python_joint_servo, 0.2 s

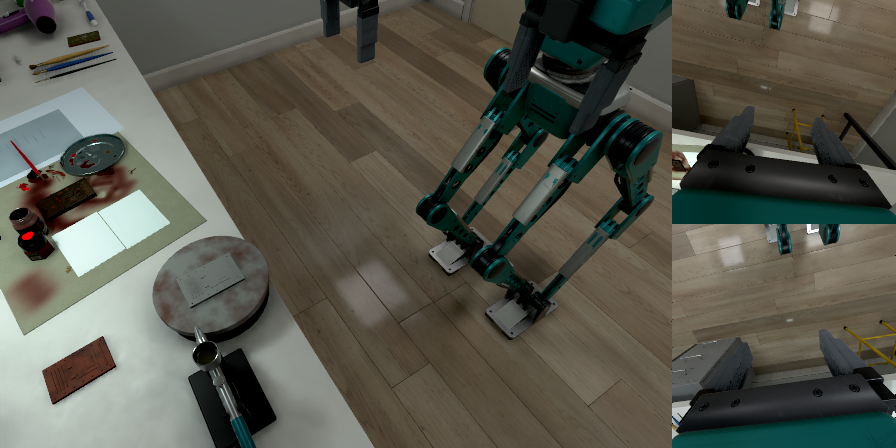R joints 95 38 -85 101 -84 98 -117, 449 -148 909, 0 0 -100, 0 100 0, 94. L joints 120 50 -101 106 110 -94 57, 423 212 985, 5 -3 -100, -3 100 -3, 80. Torso joints 81. Camera 822 443 1265, -31 -57 -76, -85 53 -4
right.servo_j([1.666, 0.668, -1.475, 1.759, -1.468, 1.708, -2.039])
right.gripper.move(0.094)
left.servo_j([2.101, 0.881, -1.764, 1.858, 1.925, -1.633, 0.995])
left.gripper.move(0.080)
torso.move(0.081)

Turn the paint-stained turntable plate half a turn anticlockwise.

left.servo_j([2.036, 0.849, -1.760, 1.793, 1.815, -1.500, 1.021])
left.gripper.move(0.040)
